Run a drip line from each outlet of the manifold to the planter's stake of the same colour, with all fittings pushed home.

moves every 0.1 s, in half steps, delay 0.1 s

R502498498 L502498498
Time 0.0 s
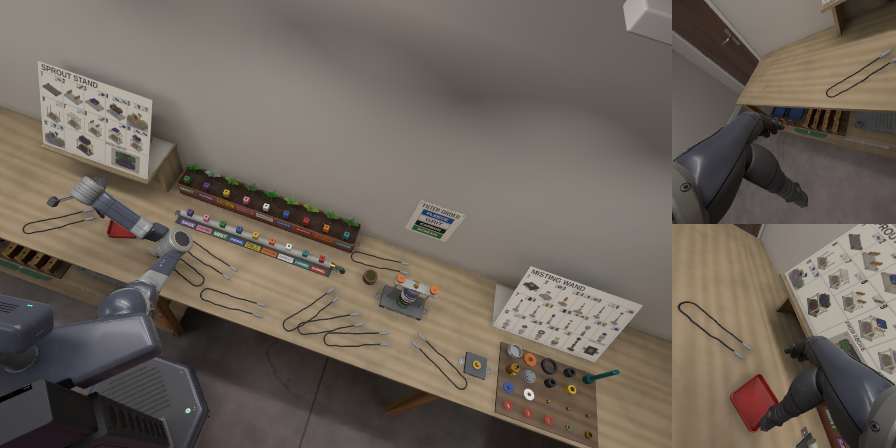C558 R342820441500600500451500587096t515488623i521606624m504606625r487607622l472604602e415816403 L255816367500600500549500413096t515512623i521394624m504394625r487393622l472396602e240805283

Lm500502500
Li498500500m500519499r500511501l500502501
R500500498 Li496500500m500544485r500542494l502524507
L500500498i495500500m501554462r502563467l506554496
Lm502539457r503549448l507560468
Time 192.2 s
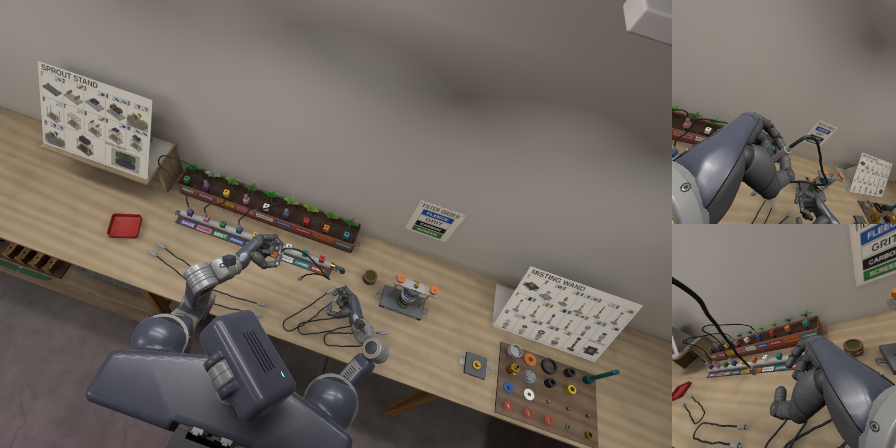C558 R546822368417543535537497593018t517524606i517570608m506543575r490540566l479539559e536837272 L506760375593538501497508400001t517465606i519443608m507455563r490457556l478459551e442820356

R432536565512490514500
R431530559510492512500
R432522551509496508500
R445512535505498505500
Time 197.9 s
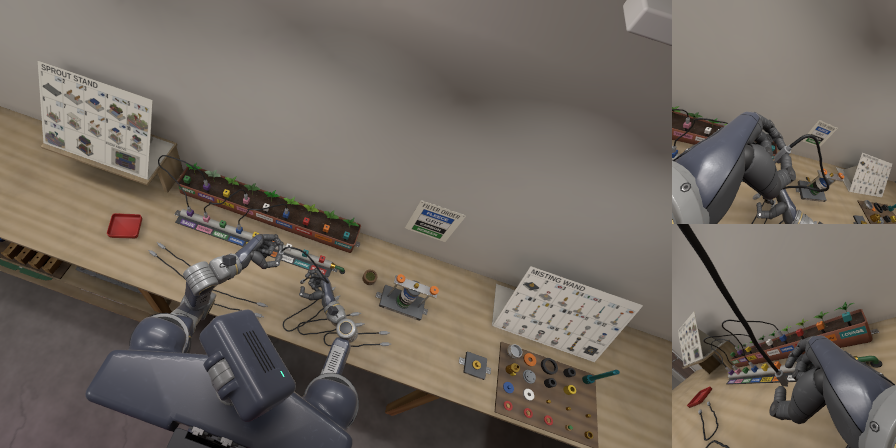C558 R524831385411531533530484594018t517523606i517570608m506543575r490540566l479539559e538838272 L506760375593538501497508400002t519466606i519443608m507455562r490457556l478459551e442820356

hold
hold
hold
hold
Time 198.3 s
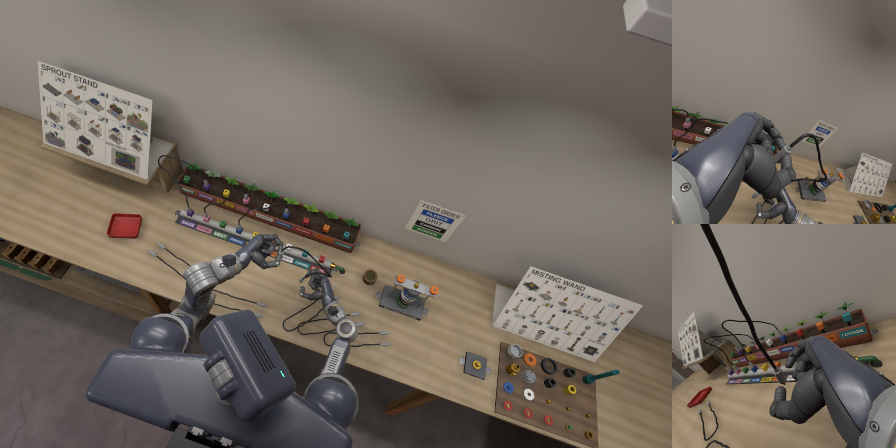C558 R524831385411531534530484594018t517523606i517570608m506543575r490540566l479539559e538838272 L506760375593538501497508400002t520466606i519443607m507455562r490457556l478459551e442820356

hold
hold
hold
hold
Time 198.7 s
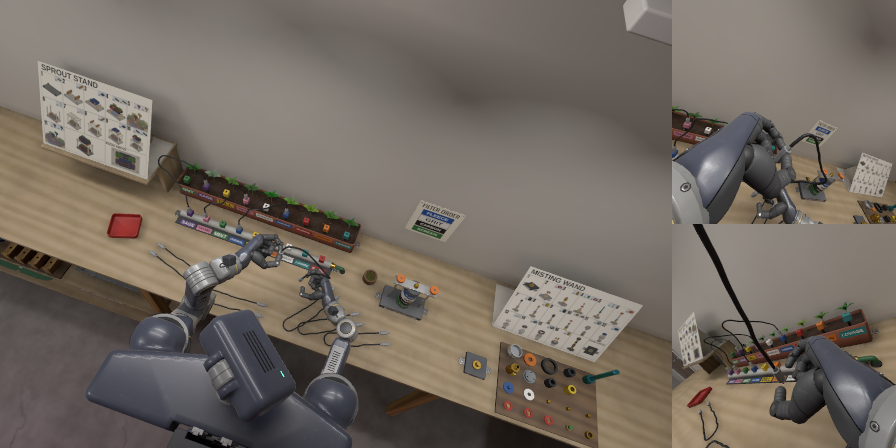C558 R524831385411531534530484594018t517523606i517570608m506543575r490540566l479539559e538838272 L506760375593538501497508400002t520466606i519443607m507455562r490457556l478459551e442820356

hold
hold
hold
hold
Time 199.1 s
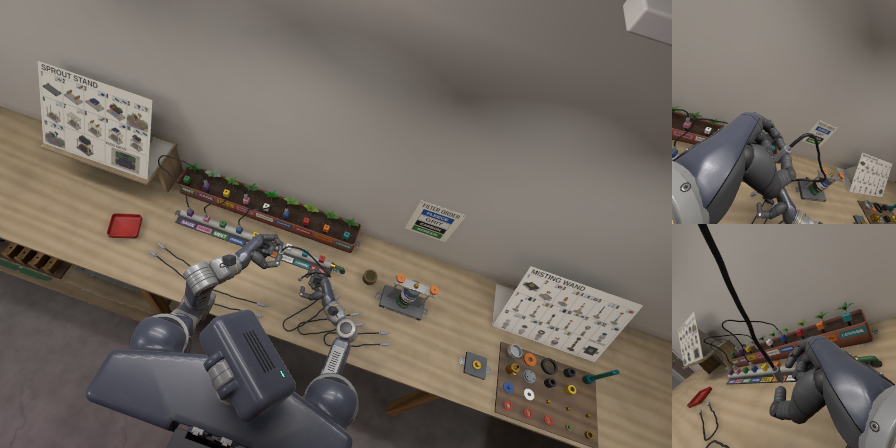C558 R524831385411531534530484594018t517523606i517570608m506543575r490540566l479539559e538838272 L506760375593538501497508400002t520466606i519443607m507455562r490457556l478459551e442820356

hold
hold
R498498500 Lt500486494
R498498502498500502500
R495498505495500503500
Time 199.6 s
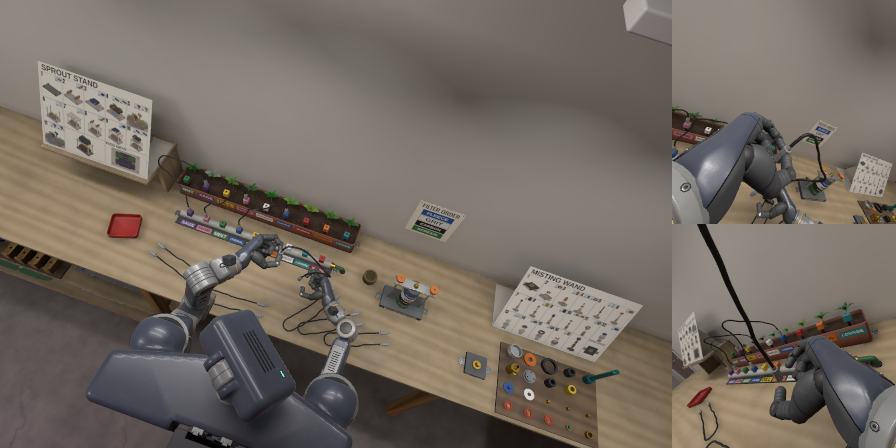C558 R524831385411531533530485594018t517523606i517570608m506543575r490540566l479539559e538838272 L506760375593538501497508400002t519466606i519443607m507455562r490457556l478459551e442820356

R495498507495498505500
R493498505493498505500
R493496505
R493496503498500502500
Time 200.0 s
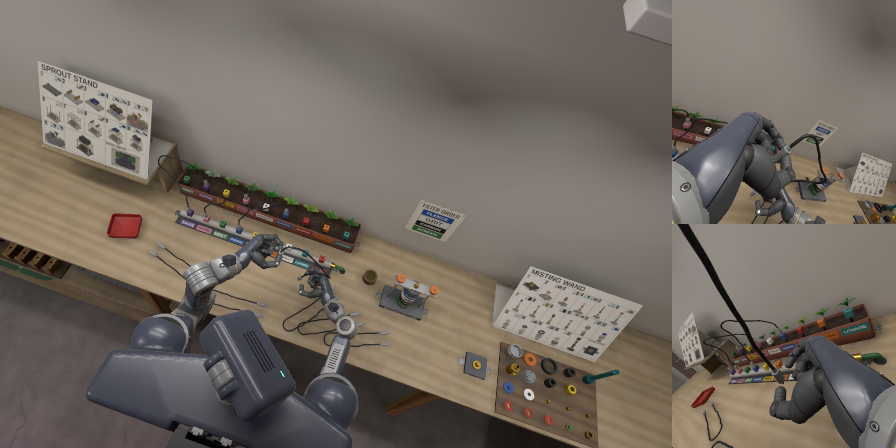C558 R523831387410530531530490595018t517523606i517570608m506543575r490540566l479539559e539838273 L506760375593538501497508400002t519466606i519443608m507455562r490457556l478459551e442820356

R496498501498500502500
hold
hold
hold
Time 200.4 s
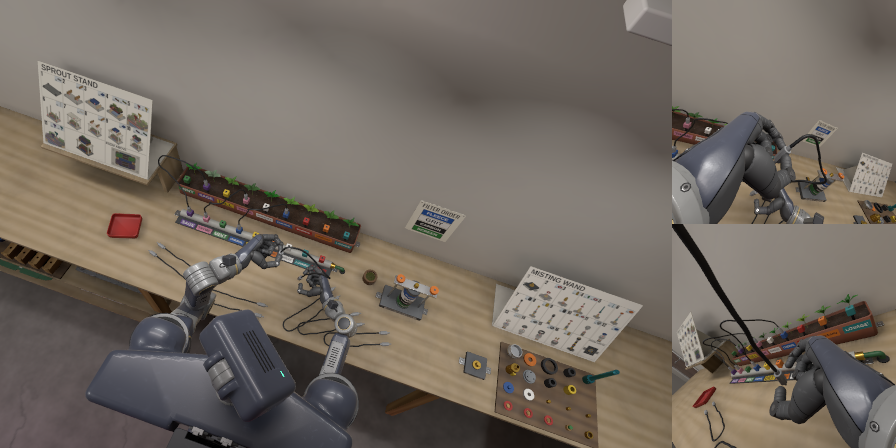C558 R522831388409529531530491595018t517523606i517570608m506543575r490540566l479539559e540838274 L506760375593538501497508400002t519466606i519443608m507455562r490457556l478459551e442819356

R490498500502500500500t501505500i501495500
R483496503
R487496502502500500500t500504500i500495500
R496498501t500502500i500495500
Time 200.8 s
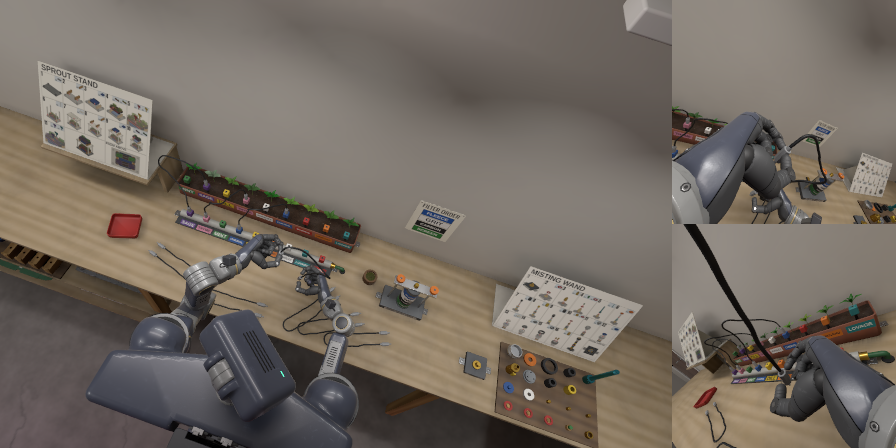C558 R520830388409529531530490595012t518528606i518565608m506543575r490540566l479539559e540838274 L506760375593538501497508400002t519466606i519443608m507455562r490457556l478459551e442820356

Ri501495500
Rt500502500i501495500
Rt500503500i501495500
Rt500504500i500495500
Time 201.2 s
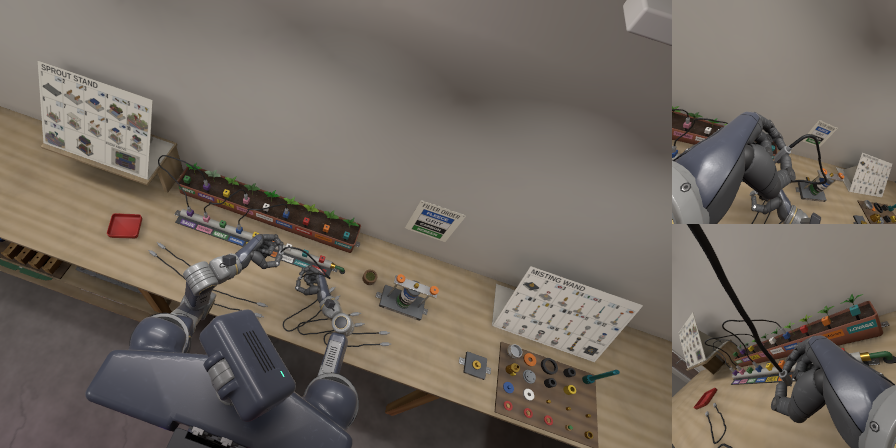C558 R520830389409529531530490595007t517530607i518560608m506543574r490540566l479539559e540838274 L506760375593538501497508400002t519466606i519443608m507455562r490457556l478459551e442820356

Rt500504500i500495500
Rt501503498i501496497m500500499
Rt502513493i503487491m500500497r500501498l500500498
Rt503522486i505480484r500500497
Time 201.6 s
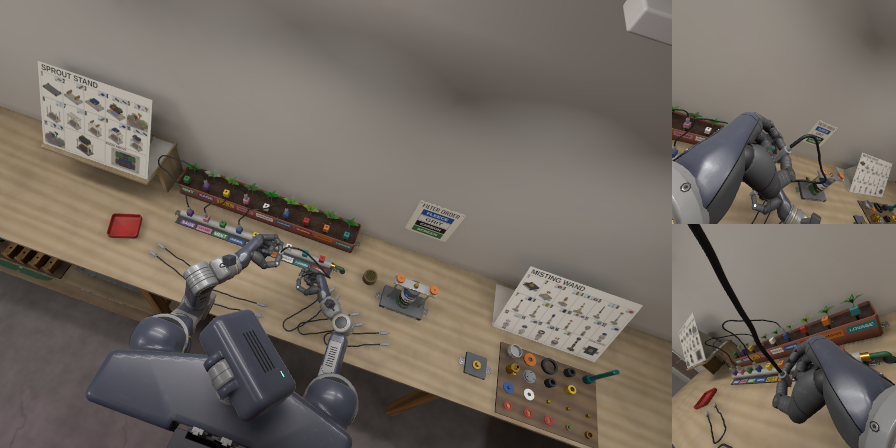C558 R520830389409529531530490595003t518532606i519557608m506543574r490540566l479539559e540838274 L506760375593538501497508400002t519466606i519443608m507455562r490457556l478459551e442820356

Rt503524485i505478483m500500497r500500497l501500497
Rt503524485i506477483m500500497r500500497
Rt503523486m500500497r500500497l501501498
Rt502522487m500500497r500500497l500500498
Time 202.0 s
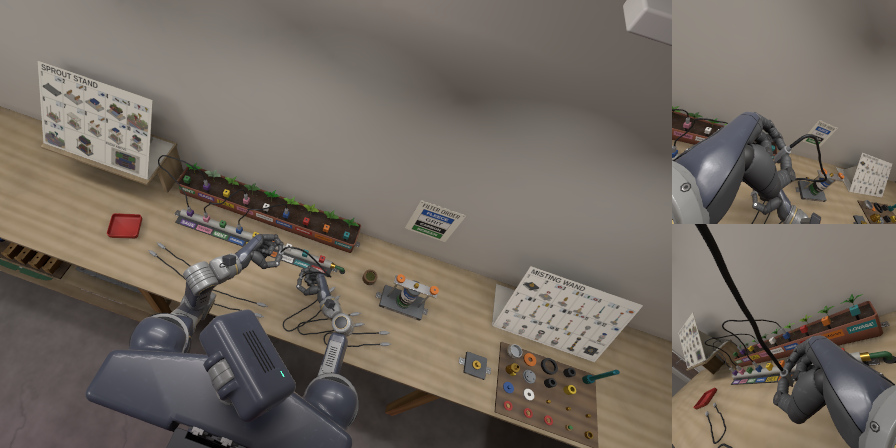C558 R520830389409529531530490595000t518535605i519556607m506543570r490540562l479539556e540838274 L506760375593538501497508400002t519466606i519443608m507455562r490457556l478459551e442820356

Rt502518491i504480487m500500497r500500497l500500498
R500498500500502498500t502514493i504483490m500500497l500500498 L498506502500498498500
R503498505498504498500t501509496i502487493m500500497r500501497l500501498 L497516508503496494500
R506500513492508497500m500500497l500501498 L493532515508492491500
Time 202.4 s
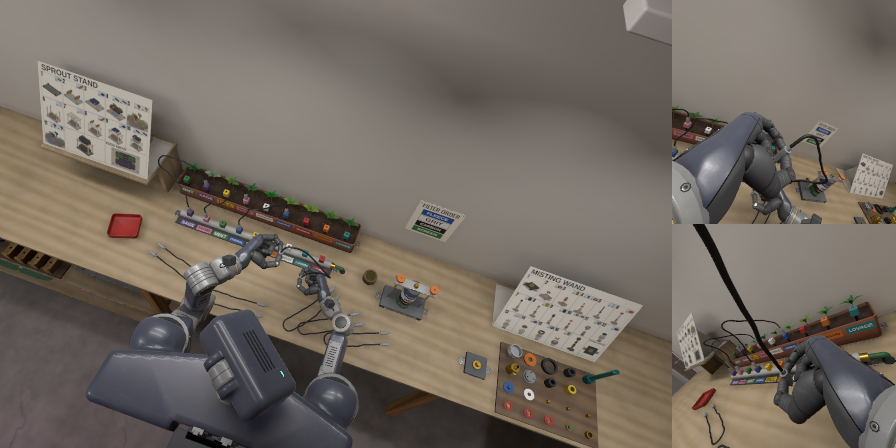C558 R520830389410530532531491595000t518535606i520557608m507543565r491540558l479540553e540838274 L506762376593536502499509400002t519466606i519443608m507455562r490457556l478459551e441823352

R508502522489514494500t501510495i502487492l500501498 L488550522510488490500
R512502526487518492500m500501498r499501499 L485562528510484488500t501485493
R515502531487520492500 L485568528510484488500t501481491i504519486
R516502533487522494500 L483574527512484490500t502478488i505521483
